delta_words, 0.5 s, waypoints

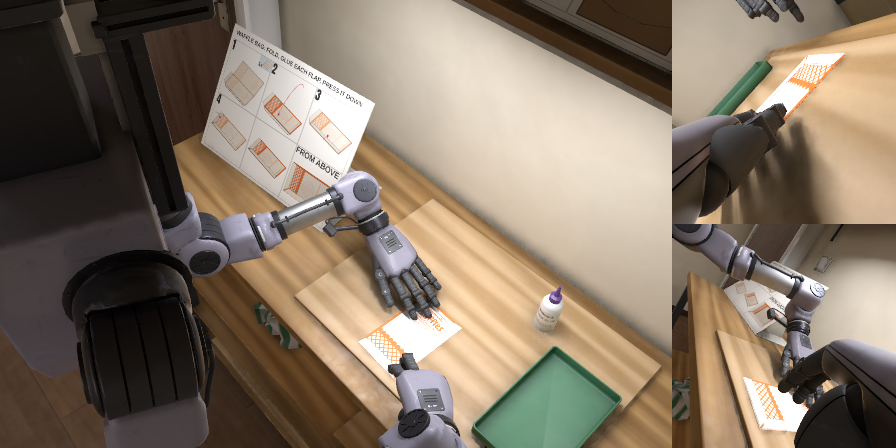R 104 960 473, -9 92 38, -8 -39 92, 80, tips 15 1 125, 25 96 126, 5 95 125, -11 40 66, -27 38 60. L 116 1053 755, 20 97 -10, -49 19 85, 28, tips 56 -103 74, 30 -141 99, 5 -152 104, -20 -145 98, -44 -120 88. Base. Camera 1033, 0 75 66, 100 0 0

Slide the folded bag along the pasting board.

R left 113 down 26 away 12 tipaway 36 cw 4 tipright 1 close 37t500521500i498482499m500479500r500500500l500500500 L left 51 down 4 near 12 tipaway 1 tipleft 1 close 3t500500500i499502503m499503503r500501500l499498497 B499500500
